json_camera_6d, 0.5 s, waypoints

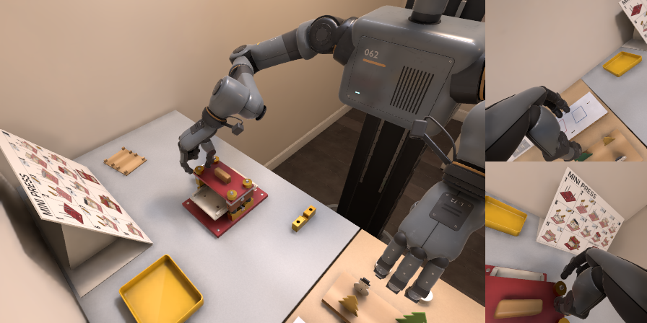R -123 11 798, 2 73 68, -96 20 -18, 20, tips 17 21 124, 26 71 125, 6 44 75, -13 40 67. L 238 147 434, 2 73 68, 71 -49 50, 58, tips 17 -10 124, 27 -84 125, 6 -84 124, -16 -85 121. Base. Camera 666, -3 -73 -68
{"right": {"position": [-0.123, 0.011, 0.798], "rotation": [0.272, 0.650, -0.709, -0.962, 0.202, -0.183], "gripper": 0.020, "thumb": [0.017, 0.021, 0.124], "index": [0.026, 0.071, 0.125], "middle": [0.006, 0.044, 0.075], "ring": [-0.013, 0.040, 0.067]}, "left": {"position": [0.238, 0.147, 0.434], "rotation": [-0.705, -0.471, 0.530, 0.709, -0.495, 0.503], "gripper": 0.058, "thumb": [0.017, -0.010, 0.124], "index": [0.027, -0.084, 0.125], "middle": [0.006, -0.084, 0.124], "ring": [-0.016, -0.085, 0.121]}, "base": [0.000, 0.000, 0.000]}

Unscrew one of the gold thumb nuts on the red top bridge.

{"right": {"position": [-0.123, 0.015, 0.801], "rotation": [0.272, 0.650, -0.710, -0.962, 0.202, -0.183], "gripper": 0.007, "thumb": [0.017, 0.030, 0.124], "index": [0.025, 0.063, 0.125], "middle": [0.006, 0.044, 0.074], "ring": [-0.013, 0.040, 0.067]}, "left": {"position": [0.238, 0.148, 0.434], "rotation": [-0.705, -0.471, 0.530, 0.709, -0.495, 0.503], "gripper": 0.058, "thumb": [0.017, -0.009, 0.124], "index": [0.027, -0.084, 0.125], "middle": [0.006, -0.083, 0.125], "ring": [-0.016, -0.084, 0.121]}, "base": [0.000, 0.000, 0.000]}
